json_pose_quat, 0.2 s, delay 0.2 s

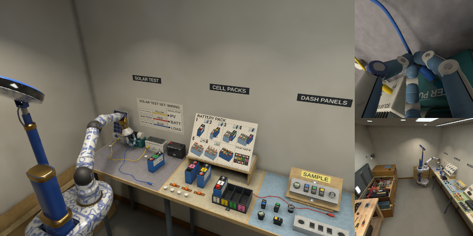R 623 101 49, -5 -32 -95, 96 26 -14, 0, tips 0 -8 148, 10 2 148, -6 1 147. Base. Camera -690 -1102 1114, 78 45 -44, 48 -88 -6
{"arm": {"position": [0.623, 0.101, 0.049], "rotation": [0.074, 0.592, 0.789, -0.144], "gripper": 0.000, "thumb": [0.000, -0.008, 0.148], "index": [0.010, 0.002, 0.148], "middle": [-0.006, 0.001, 0.147]}, "base": [0.000, 0.000, 0.000]}

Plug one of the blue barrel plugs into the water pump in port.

{"arm": {"position": [0.630, 0.102, 0.048], "rotation": [0.084, 0.591, 0.790, -0.138], "thumb": [0.000, 0.004, 0.142], "index": [-0.006, -0.003, 0.139], "middle": [0.006, -0.004, 0.139]}}
